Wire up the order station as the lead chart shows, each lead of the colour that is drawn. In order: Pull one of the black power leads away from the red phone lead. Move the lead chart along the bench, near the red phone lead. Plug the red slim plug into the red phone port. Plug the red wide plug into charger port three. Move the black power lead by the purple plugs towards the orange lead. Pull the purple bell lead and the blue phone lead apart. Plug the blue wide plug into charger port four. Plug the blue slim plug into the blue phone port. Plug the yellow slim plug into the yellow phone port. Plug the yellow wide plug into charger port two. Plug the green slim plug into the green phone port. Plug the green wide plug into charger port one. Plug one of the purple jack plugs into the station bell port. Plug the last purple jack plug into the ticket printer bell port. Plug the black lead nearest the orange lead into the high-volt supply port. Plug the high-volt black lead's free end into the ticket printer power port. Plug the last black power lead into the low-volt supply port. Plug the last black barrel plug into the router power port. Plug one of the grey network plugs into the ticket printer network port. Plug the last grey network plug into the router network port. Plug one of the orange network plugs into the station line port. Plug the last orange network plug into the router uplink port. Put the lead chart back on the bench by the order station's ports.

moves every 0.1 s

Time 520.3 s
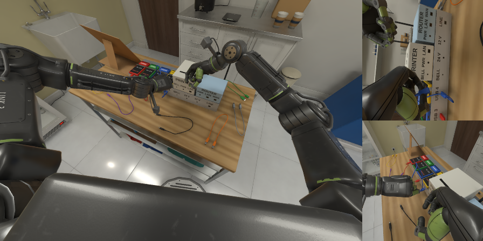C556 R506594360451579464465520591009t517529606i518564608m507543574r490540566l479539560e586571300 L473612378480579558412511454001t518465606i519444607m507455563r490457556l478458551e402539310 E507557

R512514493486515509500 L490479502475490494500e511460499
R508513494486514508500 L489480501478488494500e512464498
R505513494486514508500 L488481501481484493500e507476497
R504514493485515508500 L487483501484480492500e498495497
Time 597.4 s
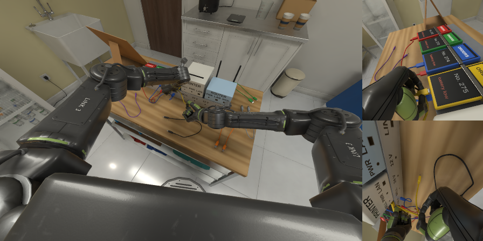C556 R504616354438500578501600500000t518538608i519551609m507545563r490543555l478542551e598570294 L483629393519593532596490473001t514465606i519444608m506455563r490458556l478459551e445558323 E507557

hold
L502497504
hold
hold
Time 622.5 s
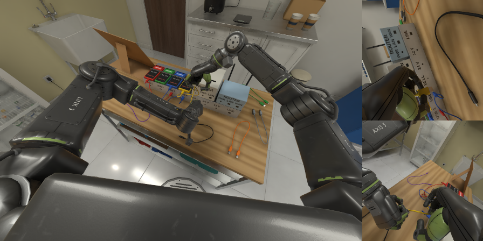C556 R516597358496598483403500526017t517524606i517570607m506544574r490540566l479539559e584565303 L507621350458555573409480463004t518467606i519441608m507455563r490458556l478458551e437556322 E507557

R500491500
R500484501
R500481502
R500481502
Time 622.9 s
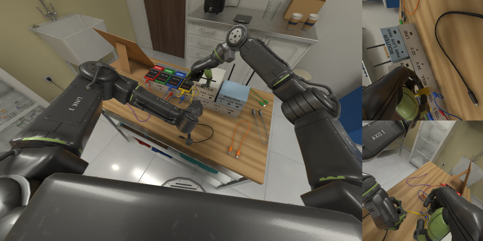C556 R516592359495598483403500526017t517524606i517570607m506543574r490540566l478539560e583562304 L507621350458555573409480463004t518467606i519441608m507455563r490458556l478458551e437556322 E507557

R500482502
R501485501
R500490500
hold
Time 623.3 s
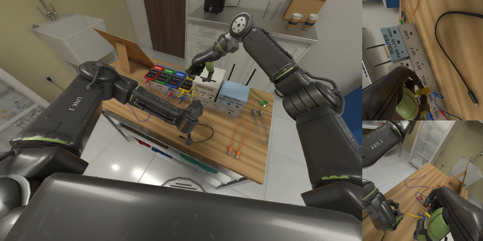C556 R517586360496598483403500526017t517524606i517570607m506543574r490540566l478539560e582559305 L507621350458555573409480463004t518467606i519441608m507455563r490458556l478458551e437556322 E507557

hold
hold
R504498496500505499500t500505500i500496500 Lt500489495i502513493m500500501l501500501
R508496492499510499500 Lt502482490i504519488r500499501
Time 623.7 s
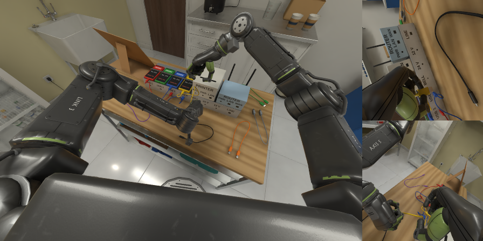C556 R518585359496598483405501531014t517526606i517568607m506543574r490540566l478539560e584559304 L507621350458555573409480463004t517467606i518441608m507455563r490458556l478458551e437556322 E507557

R513495489499515498500i500496501 Lt502480488i504520486r500499500
R516494487498519498500t500500499i500499499 L500497498t503479488i505521485
R517494486497522497500t501507497i501492497m500500497r500500498l501501498e527495485 L497491499496500497500m500500499l500500499
R517494485497523497500t500499499i500497499m500501500r501500500l501500500 L494483501491500493500i504520487
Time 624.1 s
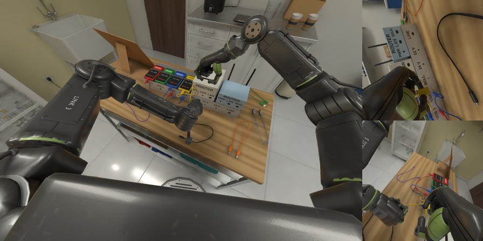C556 R524583354494598482418505557006t517532605i518562606m506543573r490540565l479539559e594558299 L506619350460559570409481464003t517467606i518442607m507455563r490457556l478458551e435555322 E507557

R515495485496523497500t501505498i501492498m500500498r500500498l500500498 L490474503486500488500
R513496485494523497500t500497502i499503502m500500502r500500501l500500501 L488468504482501484500
R512497485492524497500e507498495 L486463505480501482500e452474487
R511499485492523497500e512492491 L485461505479500481500
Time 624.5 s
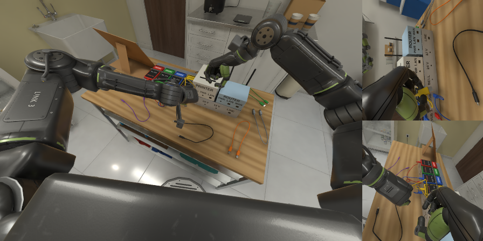C556 R531582347490597476443515581009t517530606i518564607m506543574r490540566l479539559e603556293 L502606352478583552405494468003t517467606i519443608m507455563r490457556l478458551e418546319 E507557

R511501486491523498500e511490492 L485461505478499481500
R510500486490523498500 L486462506479498481500
R509501486490522498500 L487462508481493481500
R509503486490522498500 L486465509483488482500
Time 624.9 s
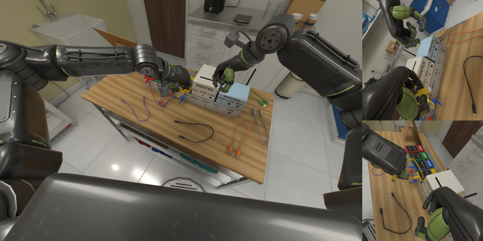C556 R535583341483593467474528592010t517529606i518564608m506543574r490540566l479539560e607553290 L497590354501597524409511460003t517467607i519443608m507455563r490457556l478458551e402539311 E507557

R508504487489522499500 L487471509487482485500
R507504487488522499500 L489476510490477488500
R506504487488521500500 L491482509493474492500
R506505487488521501500 L492487508496472495500e501492500
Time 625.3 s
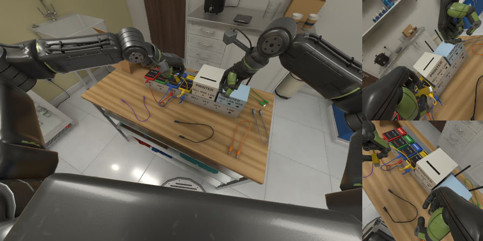C556 R538585336471587459505544590010t517529606i518564608m506543574r490540566l479539560e609552288 L492581358512598513431518430003t517467607i519443608m507455563r490457556l478458551e398538307 E507557

R505506488488521502500 L493490507497472496500
R504507489487521503500 L494491507497472497500
R503509489487520505500 L493493506497472497500
R502508490488518506500 L494494505498474497500
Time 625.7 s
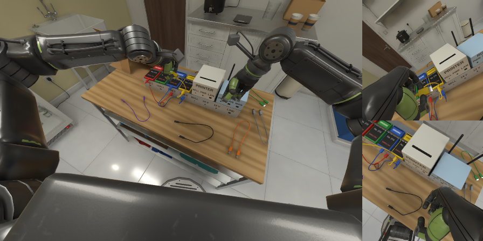C556 R539589331453576456528561574010t517529606i518564608m506543574r490540566l479539560e611555286 L489578361512598513466517407003t517467607i519443608m507455563r490457556l478458551e400536309 E507557

R500504493493512503500 L496496502499483498500
hold
R499499499500500500500
hold
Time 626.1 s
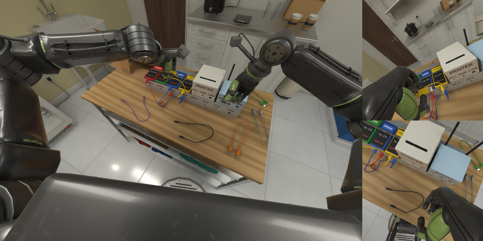C556 R538589330449574456532564570010t517529606i518564608m506543574r490540566l479539560e612556285 L489578362512598514476516404003t517467607i519443608m507455563r490457556l478458551e402535310 E507557

hold
hold
R500504495494509504500 L499499499500494499500
R499510492489517508500 L497498500499488498500e506496503
R498513491487520511500 L495498501498482498500
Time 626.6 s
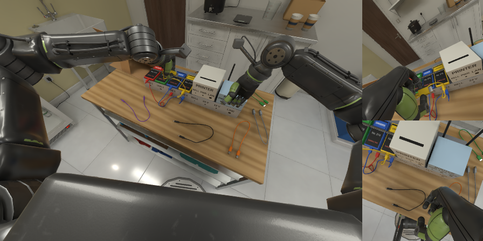C556 R538591329439567457536571560010t517529606i518564608m506543574r490540566l479539560e613558283 L488578362512598514485516402003t517467607i519443608m507455563r490457556l478458551e403535310 E507557

R496514491487520512500 L494498502497477498500
R495515492488520513500 L493499502497474497500
R493515494488519514500e509513483 L490501502497473496500
R491516495488519515500 L488503502497472497500
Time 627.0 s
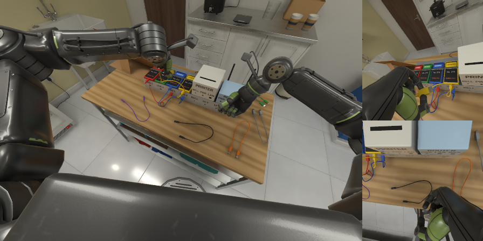C556 R534598326417545468535588534010t517529606i518564608m506543574r490540566l479539560e617564276 L485578363512598514522511403003t517467607i519443608m507455563r490457556l478458551e409534314 E507557

R488518496489519516500 L486505502497472497500e513498506
R486519497490518516500 L483509502497472497500
R482520498491518517500 L481511502497472497500
R477521502492518518500 L477516503498473496500
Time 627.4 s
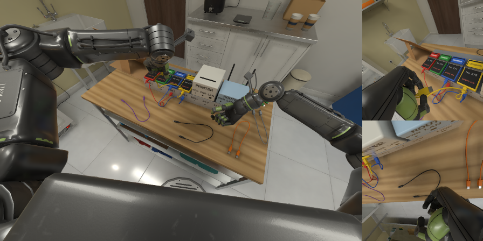C556 R528605326402519489518598511010t517529606i518564608m506543574r490540566l479539560e618572269 L478582365511598514561504421003t517467607i519443608m507455563r490457556l478458551e413535316 E507557

R472523506494518518500 L474522505500473495500
R466525510495517518500 L469531507503476495500
R462526512497515518500 L466537508507479495500e487521496
R461524513499513516500 L466540509509484496500e484522494
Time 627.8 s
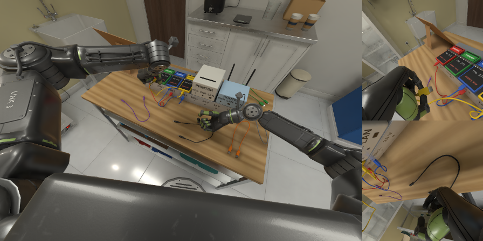C556 R514615331401492513492600501010t517529606i518564608m506543574r490540566l479539560e613586267 L465595368513597523585501448003t517467607i519443608m507455563r490457556l478458551e410543315 E507557

R461522514499512514500e485519502 L469541510510488497500e485523493
R462518515500510512500e470528509 L475538512509492497500e490521495
R463514516500507509500e466533507 L483534515507494498500e496519497
R465511514500505507500e466526510 L490529517505496499500e504517501
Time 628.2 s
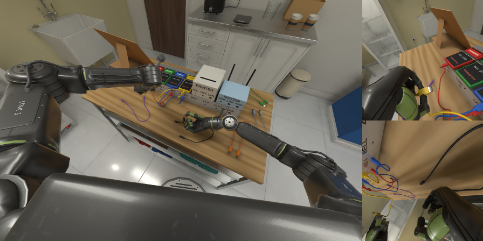C556 R498623338407474527474596503010t517529606i518564608m506543574r490540566l479539560e601599270 L455612375513592536592503461003t517467607i519443608m507455563r490457556l478458551e406552313 E507557

R467506515501504505500 L496525519503498499500e510514504
R468506514500503503500 L501523521e513512505
R470505513500503503500 L503522521e516512506
R476503511501502502500 L503518517
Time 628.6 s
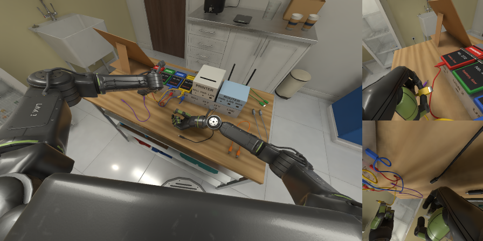C556 R484626345411468531467594505010t517529606i518564608m506543574r490540566l479539560e587605275 L454623384513591538593503463003t517467607i519443608m507455563r490457556l478458551e411558315 E507557

R482502507501501502500 L503513512
R491500504500501501500 L502505506
L501500501
R501499499
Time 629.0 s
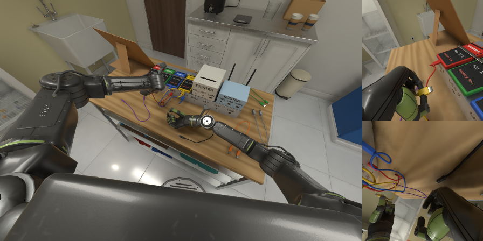C556 R479626347412466532466594505010t517529606i518564608m506543574r490540566l479539560e582607276 L455627388513591539593503463003t517467607i519443608m507455563r490457556l478458551e414560316 E507557

hold
hold
hold
R498499494
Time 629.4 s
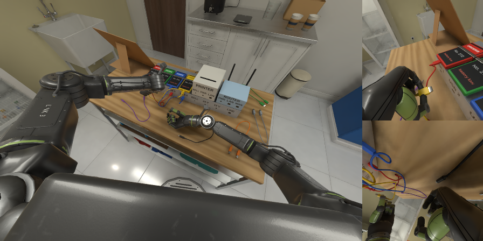C556 R479627347412466532466594506010t517529606i518564608m506543574r490540566l479539560e582606277 L455627388513591539593503463003t517467607i519443608m507455563r490457556l478458551e414560316 E507557

R495499488
R494500487
R495500489
R497499493
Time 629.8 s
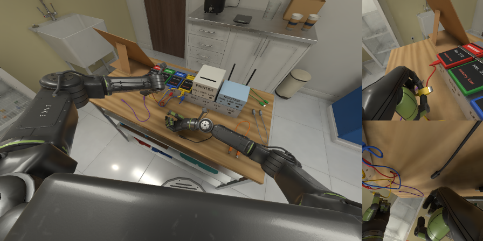C556 R476627342412466532466594505010t517529606i518564608m506543574r490540566l479539560e583606276 L455627388513591539593503463003t517467607i519443608m507455563r490457556l478458551e414560316 E507557

hold
Lt503479487
hold
L501500500
L502506503498500500500
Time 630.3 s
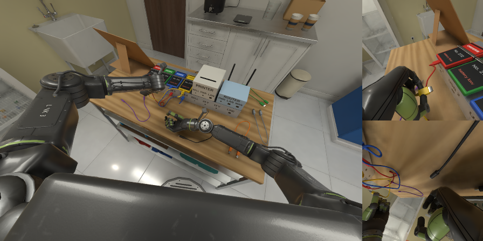C556 R476627342412466532466594505010t517529606i518564608m506543574r490540566l479539560e583606276 L455628388513591538593503463003t517467606i519442608m507455563r490457556l478458551e414560316 E507557

L504514506495499499500
L505521510492499498500
L505523512491500499500
L505521511492500499500
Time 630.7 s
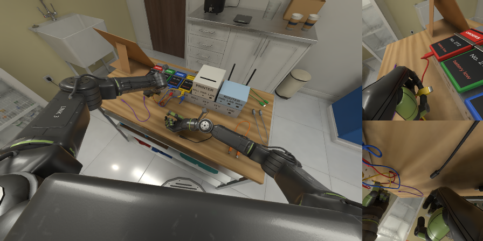C556 R476627342412466532466594505010t517529606i518564608m506543574r490540566l479539560e583606276 L457637393515595527593496463003t517467606i519442608m507455563r490457556l478458551e422565318 E507557

L506516510494500499500
L506509511497500499500
L506504511499500500500
L506500510
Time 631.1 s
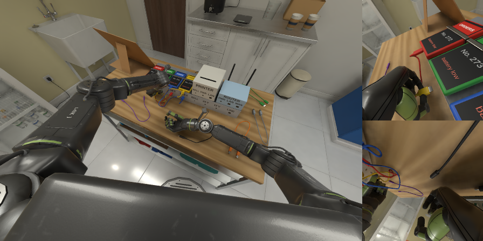C556 R476627342412466532466594505010t517529606i518564608m506543574r490540566l479539560e583606276 L459642398515596522593494464003t517467606i519442608m507455563r490457556l478458551e431568319 E507557

L505499508500500500500
hold
L501499500
hold
hold
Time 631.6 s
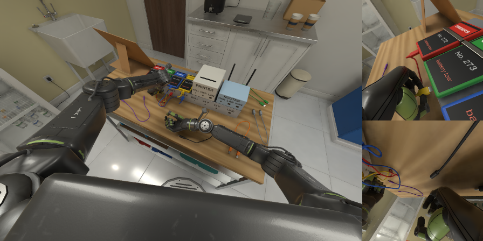C556 R476627342412466532466594505010t517529606i518564608m506543574r490540566l479539560e583606276 L460642400516596522593493464003t517467606i519442608m507455563r490457556l478458551e434569319 E507557

L499498500
L499498502
L500498502
L501498501
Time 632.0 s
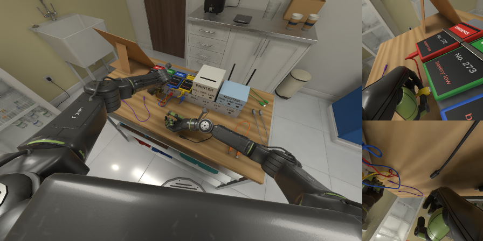C556 R476627342412466532466594505010t517529606i518564608m506543574r490540566l479539560e583606276 L460641401516596522593493464003t517467606i519442608m507455563r490457556l478458551e435569319 E507557

L501498501
L502499501
hold
L501498500
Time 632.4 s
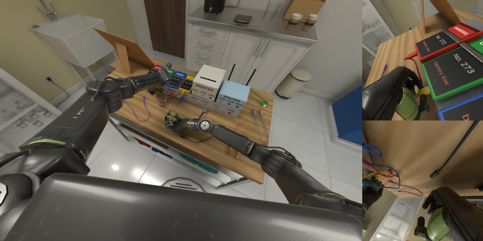C556 R476627342412466532466594505010t517529606i518564608m506543574r490540566l479539560e583606276 L460642402516596522593493464003t517467606i519442608m507455563r490457556l478458551e436569320 E507557

L500498501
hold
L501499500
L502499500
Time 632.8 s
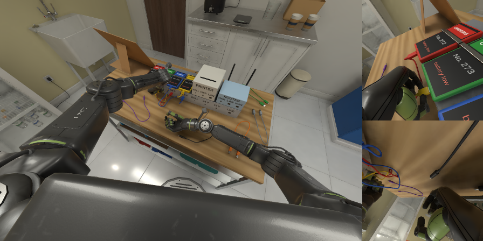C556 R476627342412466532466594506010t517529606i518564608m506543574r490540566l479539560e583606276 L460642402516596522593493464002t517467606i519442608m507455563r490457556l478458551e437569320 E507557

L503498500
L503496500
L502496501
L501497502
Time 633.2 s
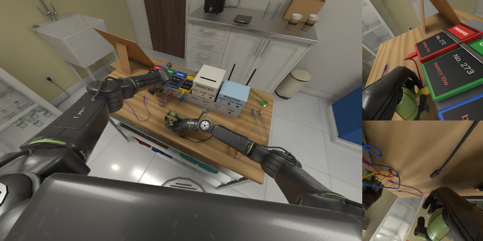C556 R476627342412466532466594505010t517529606i518564608m506543574r490540566l479539560e583606276 L460641402515596522593493464002t517466606i518442608m507455563r490457556l478458551e437569320 E507557

L502497502
L503497502
hold
L503498502
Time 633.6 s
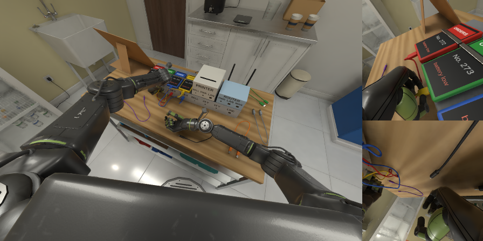C556 R476627342412466532466594506010t517529606i518564608m506543574r490540566l479539560e583606276 L460641402515596522593493464002t516466606i518442608m507455563r490457556l478458551e438569320 E507557

hold
R501499499
L503497502
hold
L503498503
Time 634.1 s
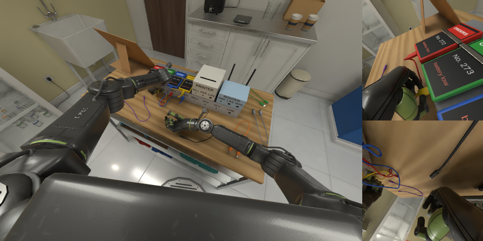C556 R476627342412466532466594506010t517529606i518564608m506543574r490540566l479539560e583606276 L460641402515596522593494464002t516466606i518442608m507455563r490457556l478458551e438569320 E507557

L504497503
L505496503
L505496503
L504495503
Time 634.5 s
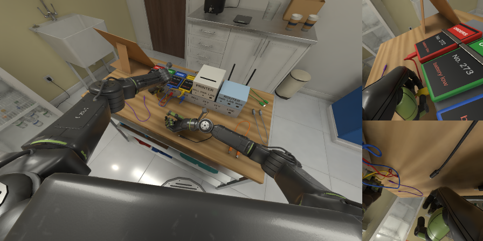C556 R477627342412466532466594506010t517529606i518564608m506543574r490540566l479539560e583607276 L461641403515596522593494464002t516466606i518442608m507455563r490457556l478458551e439570320 E507557

L504496503
hold
hold
L504497503
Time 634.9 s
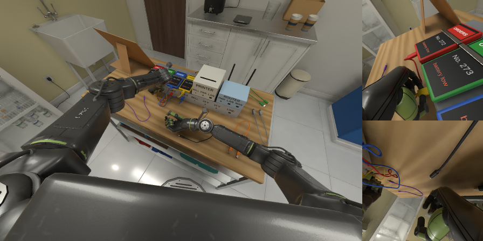C556 R477627342412466532466594506010t517529606i518564608m506543574r490540566l479539560e583607277 L461641403515596522593494464002t516466606i518442608m507455563r490457556l478458551e438569320 E507557

hold
hold
L501497498e496495501
L498498493
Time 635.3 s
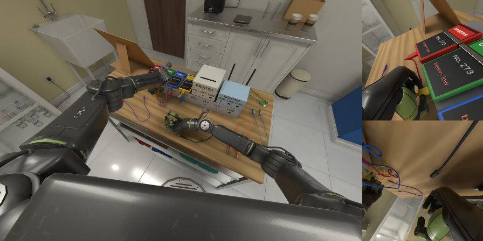C556 R476627342412466532466594505010t517529606i518564608m506543574r490540566l479539560e583606276 L460641402516596523593494464002t517466606i518442608m507455563r490457556l478458551e437569320 E507557

L497499491501500499500
L497499492503500498500
L499499496503500498500
L502499501
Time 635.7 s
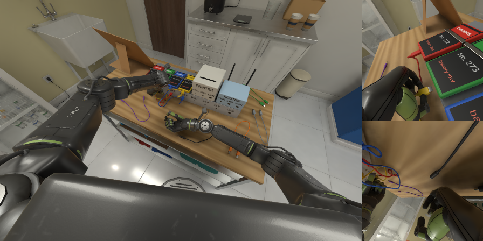C556 R476627342412466532466594505010t517529606i518564608m506543574r490540566l479539560e584606276 L460641400518595526593493464003t517467606i519442608m507455563r490457556l478458551e431568319 E507557

hold
hold
hold
L500499499
hold
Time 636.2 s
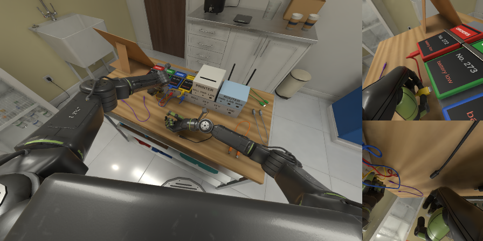C556 R476627342412466532466594505010t517529606i518564608m506543574r490540566l479539560e583606276 L460641400518595526593492464003t517467606i519442608m507455563r490457556l478458551e433568319 E507557

hold
L500499499
L500499500
L500499501
L501499501
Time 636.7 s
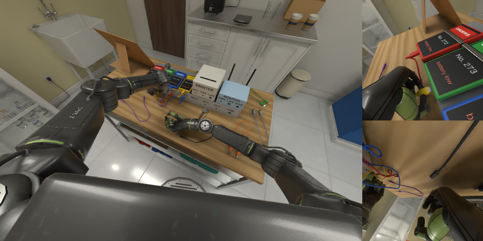C556 R476627342412466532466594505010t517529606i518564608m506543574r490540566l479539560e583606276 L460642401518595526593492464003t517467606i519442608m507455563r490457556l478458551e433568319 E507557

hold
L501498500
L501498501
hold
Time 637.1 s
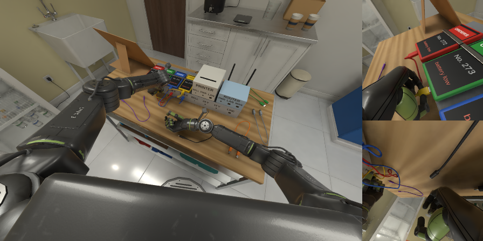C556 R476627342412466532466594505010t517529606i518564608m506543574r490540566l479539560e583606276 L460642402518595526593492464003t517467606i519442608m507455563r490457556l478458551e434569320 E507557

L500498500
L500498501
L501499501
L503499500
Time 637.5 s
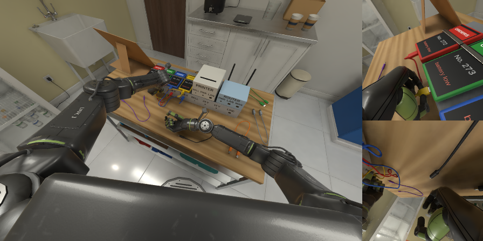C556 R476627342412466532466594506010t517529606i518564608m506543574r490540566l479539560e583606276 L460642402518595526593492464002t517466606i518442608m507455563r490457556l478458551e435569320 E507557

L503498500
L503497500
L502496501
L501497502
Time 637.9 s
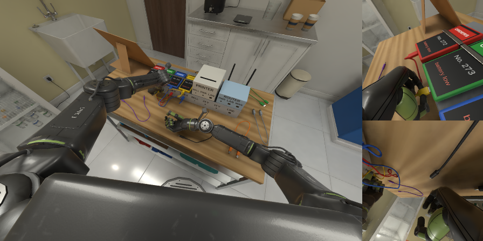C556 R476627342412466532466594505010t517529606i518564608m506543574r490540566l479539560e583606276 L460641402518595526593492464002t517466606i518442608m507455563r490457556l478458551e435569320 E507557

L502497502
L504497502
hold
hold
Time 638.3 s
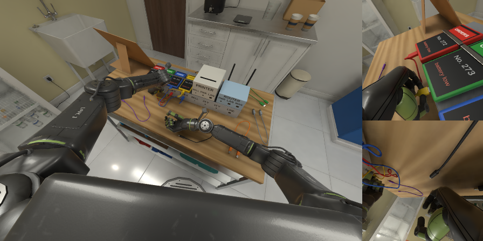C556 R476627342412466532466594506010t517529606i518564608m506543574r490540566l479539560e583606276 L460641402517595526593492464002t516466606i518442608m507455563r490457556l478458551e436569320 E507557

L503498502
L504498503
hold
L505496502
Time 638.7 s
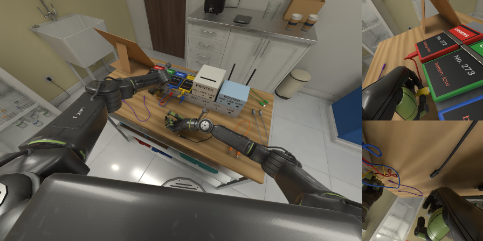C556 R476627342412466532466594506010t517529606i518564608m506543574r490540566l479539560e583606277 L461642403517595526593493464002t516466606i518442608m507455563r490457556l478458551e436569320 E507557

L505496503
L504495503
L504496503
hold
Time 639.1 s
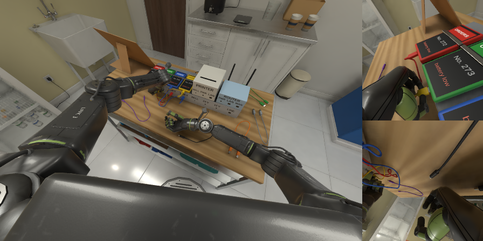C556 R477627342412466532466594506010t517529606i518564608m506543574r490540566l479539560e583606276 L461641403517595525593492464002t516466606i518442608m507455563r490457556l478458551e436569320 E507557

L505497503
hold
hold
hold
L501498499
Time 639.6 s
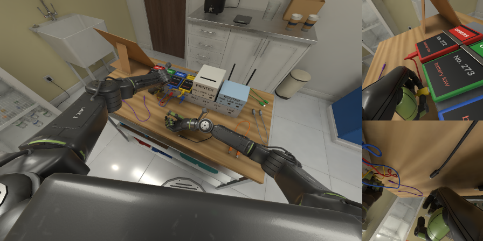C556 R477627342412466532466594506010t517529606i518564608m506543574r490540566l479539560e584606277 L461641403517595526593492464002t516466606i518442608m507455563r490457556l478458551e436569320 E507557

L499498496
L499499496
L500498497500500500500
L500498499
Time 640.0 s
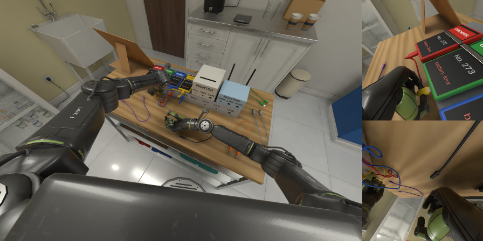C556 R476627342412466532466594505010t517529606i518564608m506543574r490540566l479539560e583606276 L460641401518595526593492464002t517466606i518442608m507455563r490457556l478458551e433569319 E507557

L501498500
L501498500
L501499501
L501499501
